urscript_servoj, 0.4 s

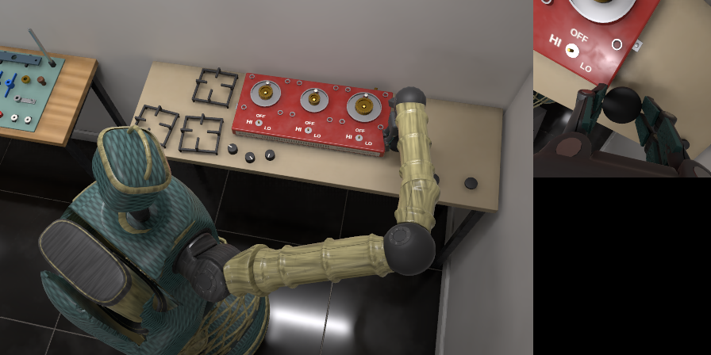R joints 135 47 38 100 -63 -72 -8, 749 -358 933, 0 0 -100, 67 -74 0, 58. Torso joints 507. Base. Camera -60 -636 2482, 27 31 -91, 63 -77 -8
servoj([2.3623, 0.8268, 0.6645, 1.7392, -1.0975, -1.2635, -0.1376])
rq_move(123)
set_torso([0.507])
set_base([0.000, 0.000, 0.0000])

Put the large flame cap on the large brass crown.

servoj([2.2976, 0.6607, 0.7418, 1.6579, -1.0176, -1.2486, -0.0702])
rq_move(136)
set_base([0.000, 0.000, -0.0006])
